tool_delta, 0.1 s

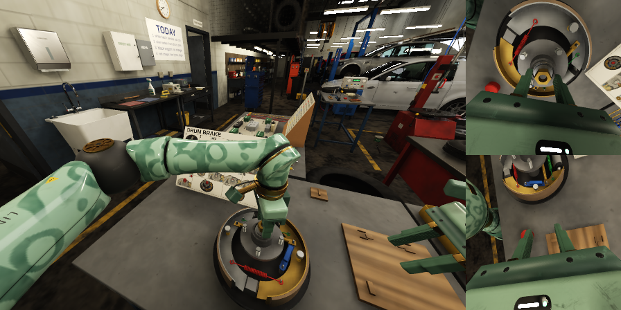R 341 326 167, -53 82 20, 36 0 93, 44. L 81 364 258, 1 100 1, -8 -1 100, 42. Base. Head 0 31. Camera 1395, 0 51 86, 100 0 0

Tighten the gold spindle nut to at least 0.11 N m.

R500500500500500500500 L501500501500501444500 B500500500
